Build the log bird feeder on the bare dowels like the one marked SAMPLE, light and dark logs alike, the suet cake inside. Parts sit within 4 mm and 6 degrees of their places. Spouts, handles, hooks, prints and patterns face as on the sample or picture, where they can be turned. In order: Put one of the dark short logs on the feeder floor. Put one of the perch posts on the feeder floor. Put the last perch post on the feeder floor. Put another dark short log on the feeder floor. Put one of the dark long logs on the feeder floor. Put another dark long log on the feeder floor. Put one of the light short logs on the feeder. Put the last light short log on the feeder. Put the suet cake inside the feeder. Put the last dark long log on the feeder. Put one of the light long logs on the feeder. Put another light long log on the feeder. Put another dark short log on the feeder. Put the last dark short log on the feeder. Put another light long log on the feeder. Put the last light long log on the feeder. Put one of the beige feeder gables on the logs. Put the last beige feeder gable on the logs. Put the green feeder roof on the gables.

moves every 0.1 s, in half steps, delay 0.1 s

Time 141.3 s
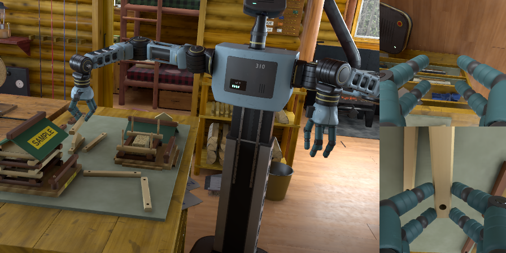C520 R405627618499600509400499499016t518484629i519516630m481515629r481485629e450564675 L597599500500600500502500400032t519524631i519476631m481476631r481524631e656563546

R643436476500508497500
R645442474500508497500
R647448475500508497500
R647454475500508497500
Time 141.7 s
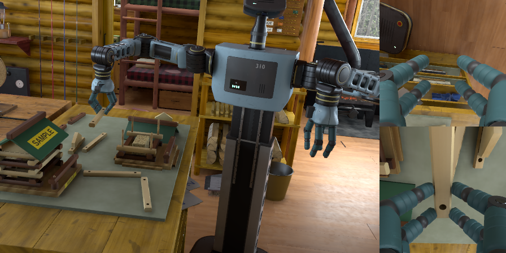C520 R426618613499600509400499503016t518484629i519516630m481515629r481485629e453562681 L597599499500600500502500400032t519524631i519476631m481476631r481524631e656563546

R643464476500508497500
R633478479500508497500
R603498483
R569514490
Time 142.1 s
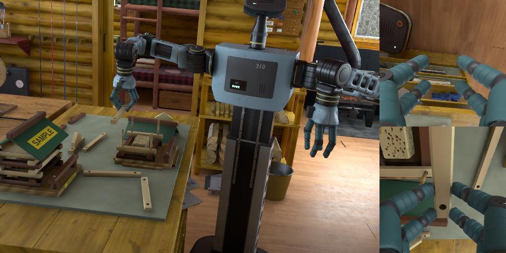C520 R448614609499600509400499507016t518484629i519516630m481515629r481485629e453562681 L597599499500600500502500400032t519524631i519476631m481476631r481524631e656563546

R537518495500502497500
R517512499e496508495
hold
hold
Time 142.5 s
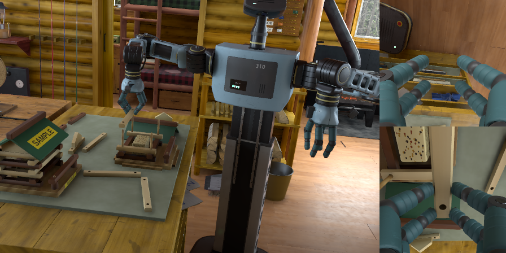C520 R451616609500600509400500508016t518484629i519516630m481515629r481485629e452562680 L597599499500600500502500400032t519524631i519476631m481476631r481524631e656563546

hold
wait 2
R501504502
R501508502
R500512500
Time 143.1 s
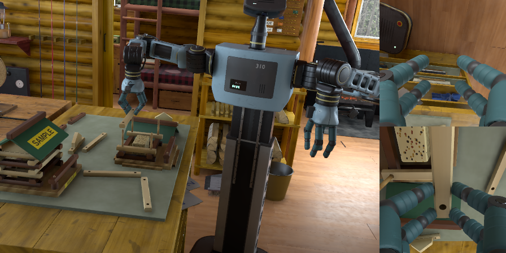C520 R451616609501600509400500508016t518484629i519516630m481515629r481485629e452563680 L597599499500600500502500400032t519524631i519476631m481476631r481524631e656563546

R500514500
R501514502
R501514502
R503514503
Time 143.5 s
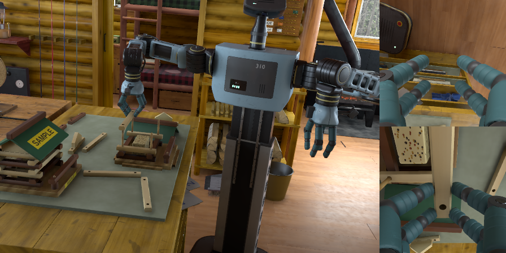C520 R451618608501600509400500508016t518484629i519516630m481515629r481485629e452563680 L597599499500600500502500400032t519524631i519476631m481476631r481524631e656563546

R503514503
R503510503
hold
hold
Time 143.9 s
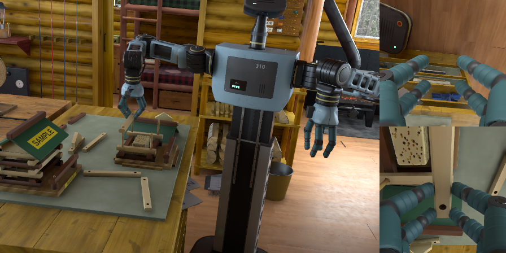C520 R451621609501600509400500508016t518484629i519516630m481515629r481485629e452563680 L597599499500600500502500400032t519524631i519476631m481476631r481524631e656563546

hold
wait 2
R501510502
R501524502
R501546502
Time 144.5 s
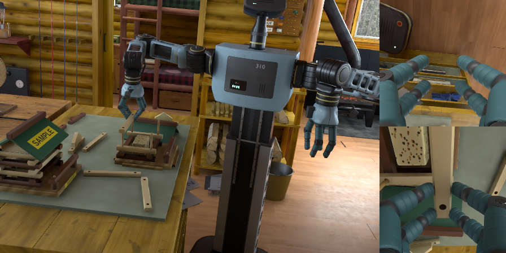C520 R451622608501600509400500508016t518484629i519516630m481515629r481485629e452563680 L597599499500600500502500400032t519524631i519476631m481476631r481524631e656563546

R501562502
R501566502
R501560502
R501544502
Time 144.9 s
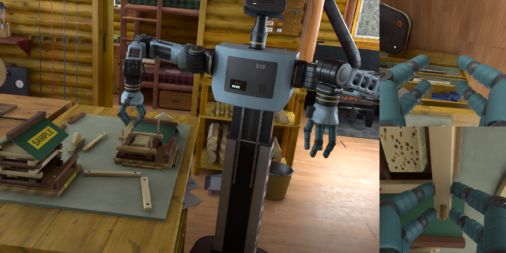C520 R451632608501600509400500508016t518484629i519516630m481515629r481485629e451563679 L597599499500600500502500400032t519524631i519476631m481476631r481524631e656563546

R501530502
hold
hold
R503502503
